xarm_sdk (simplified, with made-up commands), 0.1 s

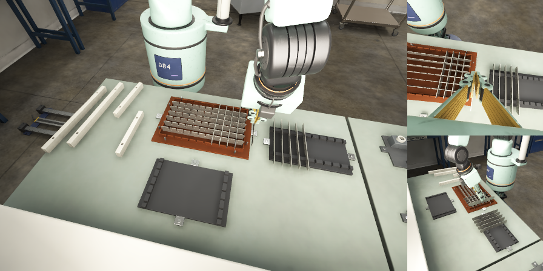R 437 397 102, -42 2 -91, 1 100 2, 1. Camera 909 310 581, -60 -10 -79, -20 98 3
arm.set_servo_cartesian([436.6, 397.4, 102.1, 178.6, -24.8, 179.8])
arm.set_gripper_position(5)

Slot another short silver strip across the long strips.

arm.set_servo_cartesian([431.6, 339.7, 102.1, 180.0, -25.1, 179.9])
arm.set_gripper_position(0)
